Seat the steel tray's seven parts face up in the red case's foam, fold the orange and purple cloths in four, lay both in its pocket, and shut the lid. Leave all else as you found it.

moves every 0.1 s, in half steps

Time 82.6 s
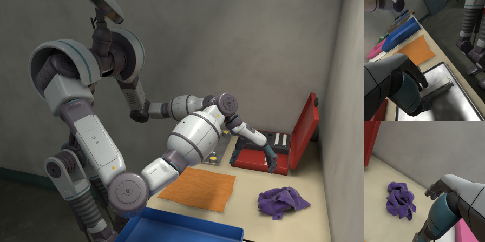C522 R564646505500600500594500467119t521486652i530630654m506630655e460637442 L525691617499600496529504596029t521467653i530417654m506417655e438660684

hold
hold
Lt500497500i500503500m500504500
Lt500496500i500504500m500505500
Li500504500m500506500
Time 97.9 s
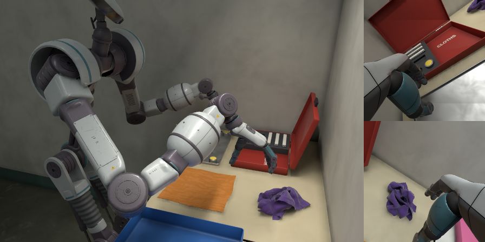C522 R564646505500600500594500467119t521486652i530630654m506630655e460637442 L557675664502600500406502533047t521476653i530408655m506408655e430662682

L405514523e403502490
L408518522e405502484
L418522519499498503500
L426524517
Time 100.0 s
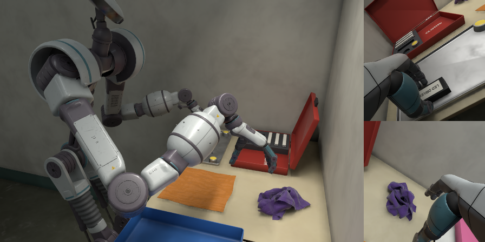C522 R564646505500600500594500467119t521486652i530630654m506630655e460637442 L531691670503600500405503532044t522474653i529409655m506409655e396662673

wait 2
Lt500497500i500504500m500504500
L498502501t500495500i500506500m500506500
Li500506500
Lt500495500i500506500m500506500
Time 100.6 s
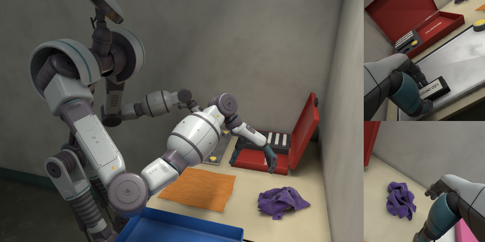C522 R564646505500600500594500467119t521486652i530630654m506630655e460637442 L530691670503600500405503532035t522470653i529414655m506414655e396662673

Lt500501500i500506500m500506500
Lt499500500i500502500m500501500
Lt500491498i500505498m500502498
Lt501481496i500508497m500503498
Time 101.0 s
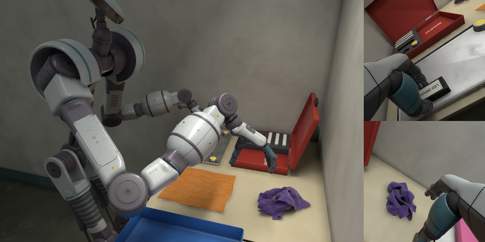C522 R564646505500600500594500467119t521486652i530630654m506630655e460637442 L530691670503600500405503533033t521471653i529417655m506417655e396662673

Lt502476494i500512496m500506497
Lt502479495i500513497m500507498
Lt502479494i500514496m500508497
hold
L498500501
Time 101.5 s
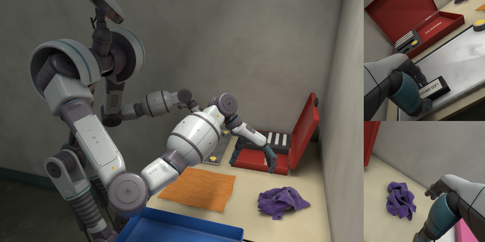C522 R564646505500600500594500467119t521486652i530630654m506630655e460637442 L530691670503600500405503533030t522468653i530417654m506417654e396662673

hold
hold
hold
L500492500e504502499
L500482500e507502502
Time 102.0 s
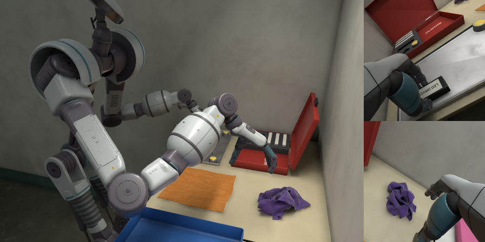C522 R564646505500600500594500467119t521486652i530630654m506630655e460637442 L530691670503600500405503532030t522468653i530417654m506417654e396662673

L502464499e509498510
L504452499e514494517
L508450500
L515460500
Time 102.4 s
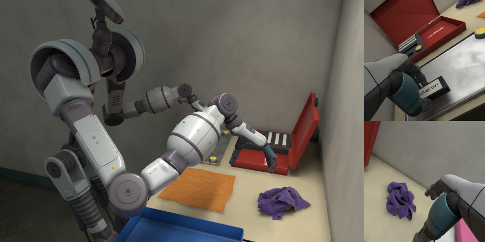C522 R564646505500600500594500467119t521486652i530630654m506630655e460637442 L531682670503600500405503533030t522468653i530417654m506417654e398662675

L532468494
L551476488
L571480484
L583484483e590508514
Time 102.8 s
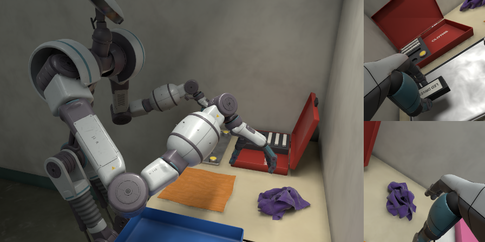C522 R564646505500600500594500467119t521486652i530630654m506630655e460637442 L542677667502600500405502533030t522468653i530417654m506417654e409662679

L592486480
L598488478
L598490478
L593492477
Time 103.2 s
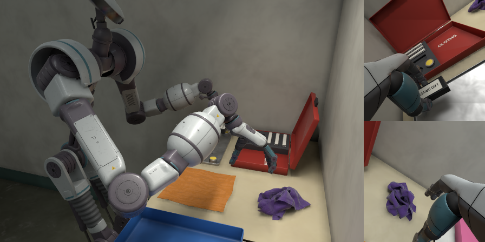C522 R564646505500600500594500467119t521486652i530630654m506630655e460637442 L561675663502600500405502533030t522468653i530417654m506417654e430662682

L588496479e588500494
L584498480e582500489
L584500480e578498488
L584500480e578492488
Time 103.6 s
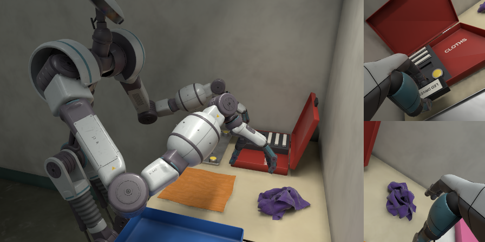C522 R564646505500600500594500467119t521486652i530630654m506630655e460637442 L579675659502600500405502533030t522468653i530417654m506417654e447661681

L584502480e577492484
L584504480
L582506481
L580504481
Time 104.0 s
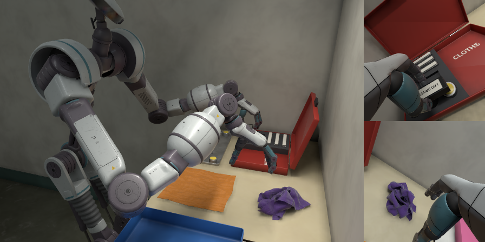C522 R564646505500600500594500467119t521486652i530630654m506630655e460637442 L596676655502600500405502533030t522468653i530417654m506417654e463659678

L572506482
L564508484499500498500
L548516487
L535520491499502498500
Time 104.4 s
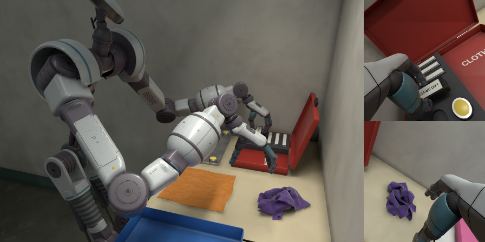C522 R564646505500600500594500467119t521486652i530630654m506630655e460637442 L608678652502600500406502533030t522468653i530417654m506417654e475656674

L521522493
L511514496
L504508499
hold
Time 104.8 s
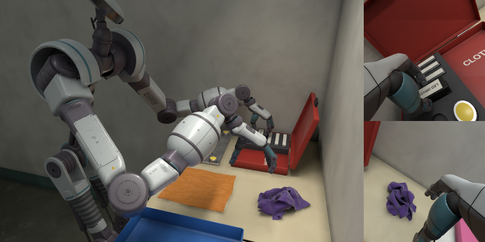C522 R564646505500600500594500467119t521486652i530630654m506630655e460637442 L610681652502600499406502533030t522468653i530417654m506417654e477657672

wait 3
L500500500
L502504499
L502506499
L502508499
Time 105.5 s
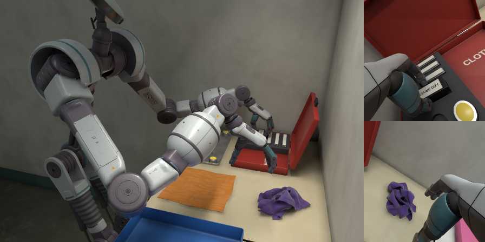C522 R564646505500600500594500467119t521486652i530630654m506630655e460637442 L610682651503600499406503533030t522468653i530417654m506417654e477657672

L500510500
L500512500
L500512500
L500512500
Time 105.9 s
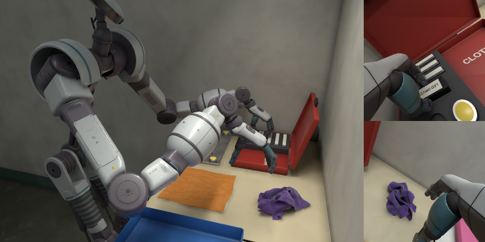C522 R564646505500600500594500467119t521486652i530630654m506630655e460637442 L610684652503600499406503533030t522468653i530418654m506417654e476657672

L499514498
L499514498
L500500500
hold
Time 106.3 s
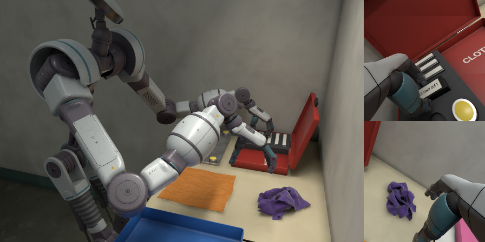C522 R564646505500600500594500467119t521486652i530630654m506630655e460637442 L610685652502600499406503533030t521468653i530417654m506417654e476657671

hold
L499500498
hold
hold
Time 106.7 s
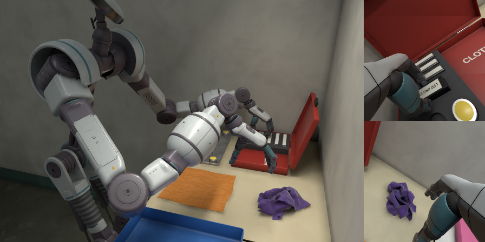C522 R564646505500600500594500467119t521486652i530630654m506630655e460637442 L610685652503600499406503533031t521468653i530417654m506416655e476657672

Lt502484497i500510498m501505499
L499500498t501494499i500503499m500502499
Lt500501500i500499500m500499500
hold
Lt500501500i500499500m500499500
Lm500499500
Lt500502500i500498500m500497500
Li500498500m500496500
Lt501502500
Lm500496500
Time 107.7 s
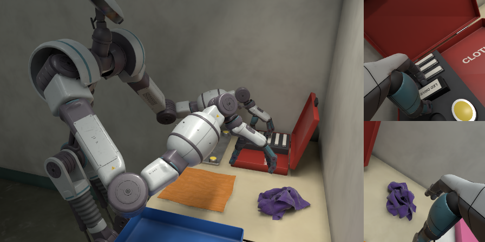C522 R564646505500600500594500467119t521486652i530630654m506630655e460637442 L610685651503600499406503533038t522472653i530413654m506413654e476657672

L500500500
hold
Lm500497501
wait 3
L501494502
L501486502
L501476502
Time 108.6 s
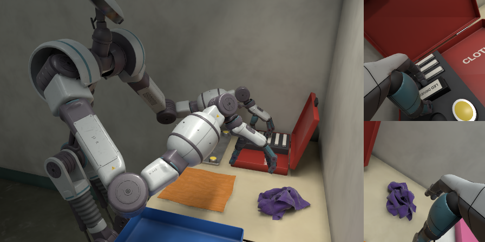C522 R564646505500600500594500467119t521486652i530630654m506630655e460637442 L610683652503600499406503533040t522472653i530413654m506411654e476657672

L498472501i500499500m500501500
L489474504499500504500
L478482505500500506500i500499500
L470494505
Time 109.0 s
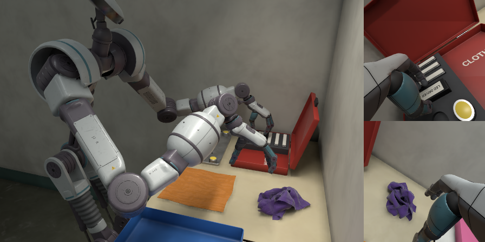C522 R564646505500600500594500467119t521486652i530630654m506630655e460637442 L608679652501600499406501533040t522472653i530412654m506411654e476656674

L468502506
L474504504
L484504503
L492504500
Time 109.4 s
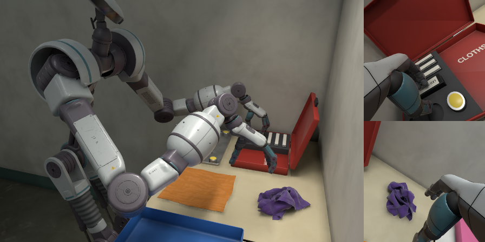C522 R564646505500600500594500467119t521486652i530630654m506630655e460637442 L603679653500600499406500533040t522472653i530412654m506411654e472657676

hold
hold
hold
hold
L500506500
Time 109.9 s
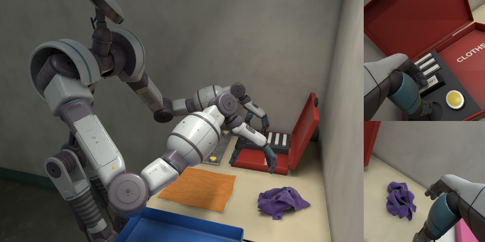C522 R564646505500600500594500467119t521486652i530630654m506630655e460637442 L602679653500600499406500533040t522472653i530412654m506411654e471657676

L500510500
L500512500
L500510500i500499500
L500512500
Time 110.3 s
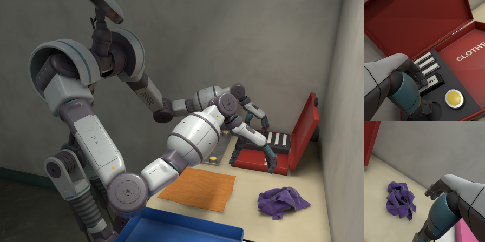C522 R564646505500600500594500467119t521486652i530630654m506630655e460637442 L602681653500600499406500533040t522472653i530412654m506412654e471657676

L501512502
L501514502
L500514500
L500516500i500499501
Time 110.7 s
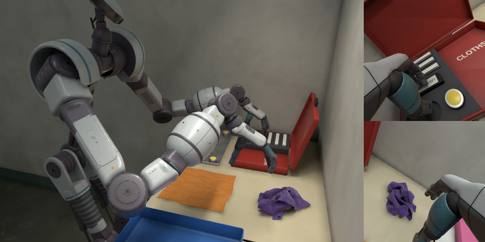C522 R564646505500600500594500467119t521486652i530630654m506630655e460637442 L602682653501600499406501533040t522472653i530412654m506412654e470657675

L500520500
L500524500
L500528500
L500532500
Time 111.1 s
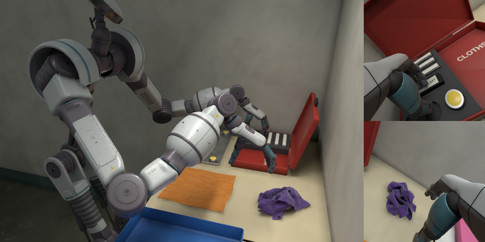C522 R564646505500600500594500467119t521486652i530630654m506630655e460637442 L603682653502600498406503533039t522472653i530414654m506412654e470658675

L498534501i500497501m500499501
R505502503 L504504501500500500500
Li500496501
Li500496501m501498501
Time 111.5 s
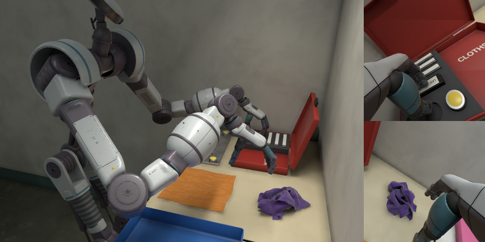C522 R564647505500600500594500467119t521486652i530630654m506630655e460637442 L603682653504600498406504533040t522472653i530412655m506413654e469658675

R502496499
Lm500498501
L500506500
Lm500499500
L500500500t500504500i500495500m500495500
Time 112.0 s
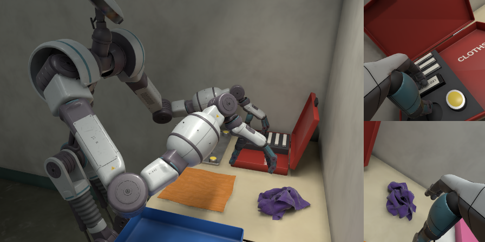C522 R564646505500600500594500467119t521486652i530630654m506630655e460637442 L603682653503600498406504533041t522473653i530411655m506411655e470658675

L497490499i500494500m500494500
L494480495i500494500
L491472490i500500499m500500499
L477476480
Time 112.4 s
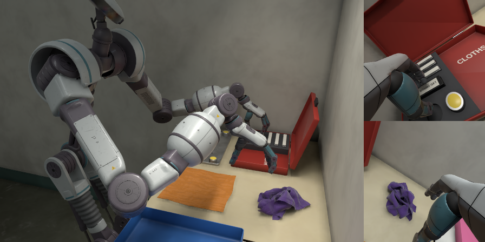C522 R564646505500600500594500467119t521486652i530630654m506630655e460637442 L602678652503600498406503533049t522476653i530406655m506407654e470657676

L461484468
L443494453i500501500m500501500
L429498440
L418498431501500502500e442530482
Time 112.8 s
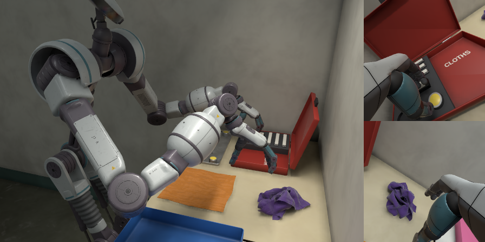C522 R564646505500600500594500467119t521486652i530630654m506630655e460637442 L590676642503600498406503533048t522476653i530407654m506408654e462661675

L412496427501498502500
L412498425
L414500426501500502500
L419502429
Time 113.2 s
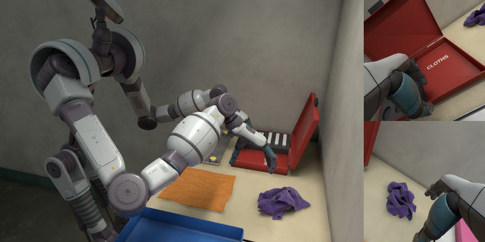C522 R564646505500600500594500467119t521486652i530630654m506630655e460637442 L572675628503600499405503532048t522476653i530408654m506408654e450666672

L422504430
L423506428e447522470
L422508426e445524465
L424510425
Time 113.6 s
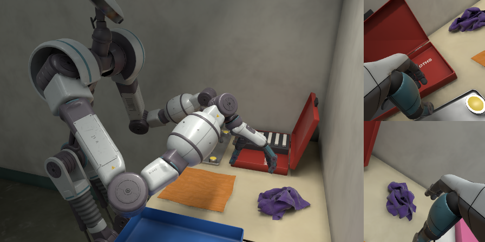C522 R564646505500600500594500467119t521486652i530630654m506630655e460637442 L556676613503600499405503532048t522476653i530408654m506408654e438671666

L425516427500500500500
L431518433
L436522442
L451526457
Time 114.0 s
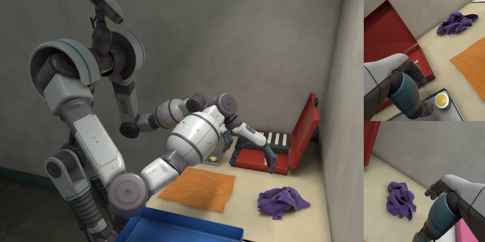C522 R564646505500600500594500467119t521486652i530630654m506630655e459637442 L542680600503600499405503532048t522476653i530408654m506408654e427674660

L463532468
L477532480
L486528490
L494518495
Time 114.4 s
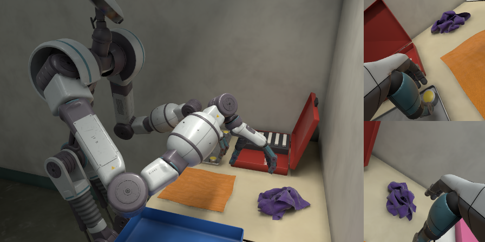C522 R564646505500600500594500467119t521486652i530630654m506630655e459637442 L538686597503600499405503532048t522476653i530408654m506408654e420675658

hold
hold
hold
L501504502t500499500
L501510502t500494500i500503500m500501500
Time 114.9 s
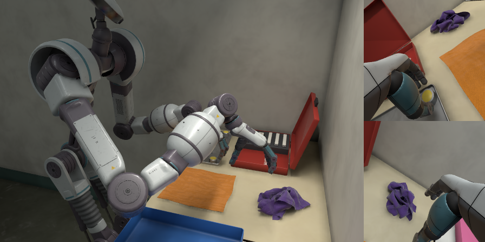C522 R564646505500600500594500467119t521486652i530630654m506630655e459637442 L538687597503600499405503532048t522476653i530408654m506408654e419675657

L501518502t500499500i500501500
L500520500499502498500t500497500i500502500
L500518500t499502500i500500501
L498514501
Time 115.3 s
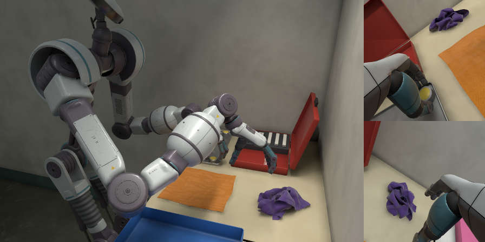C522 R564646505500600500594500467119t521486652i530630654m506630655e459637442 L538690597504600499406504533044t522474653i530409655m506409654e417674658

hold
Li500500499
hold
hold
hold
